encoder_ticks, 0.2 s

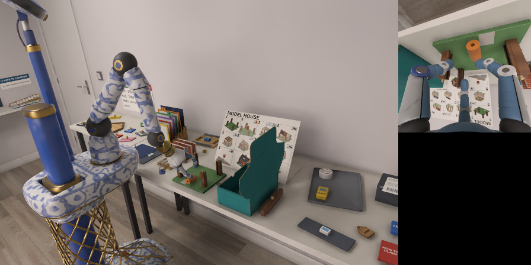R joints 65 31 -7 138 -68 -30 -43, 282 -331 888, 50 -19 -84, 66 72 23, 47, tips 0 -31 146, 28 16 146, -27 16 146. Torso joints 582. Base. Camera -496 -1165 1548, 67 64 -38, 66 -75 -10
2783,2402,1965,3624,1273,1705,1556,47,0,-31,146,28,16,146,-27,16,146,582,0,0,2048

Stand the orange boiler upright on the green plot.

2647,2361,1961,3606,1424,1902,1600,47,0,-32,146,27,15,146,-27,16,147,582,0,0,2048
